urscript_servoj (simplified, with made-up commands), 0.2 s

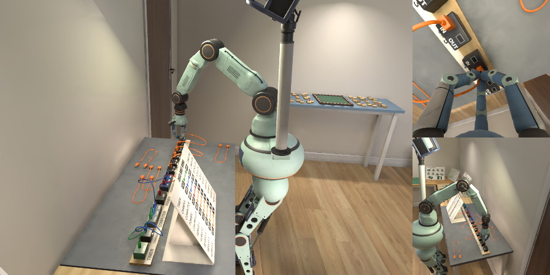R joints 23 45 102 5 29 32, 458 -201 77, 0 1 -100, 51 -86 0, 4, tips 0 -10 145, 6 3 144, -11 6 145. Torso joints 312. Base. Camera 170 1476 843, 7 -91 -41, -99 -9 4
servoj([0.4050, 0.7890, 1.7728, 0.0837, 0.5018, 0.5642])
rq_move(248)
set_thumb([0.000, -0.010, 0.145])
set_index([0.006, 0.003, 0.144])
set_middle([-0.011, 0.006, 0.145])
set_torso([0.312])
set_base([0.000, 0.000, 0.0000])

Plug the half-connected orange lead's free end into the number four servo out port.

servoj([0.4066, 0.7562, 1.7819, 0.0819, 0.5225, 0.5659])
rq_move(208)
set_thumb([0.000, -0.023, 0.147])
set_index([0.019, 0.011, 0.146])
set_middle([-0.019, 0.011, 0.146])
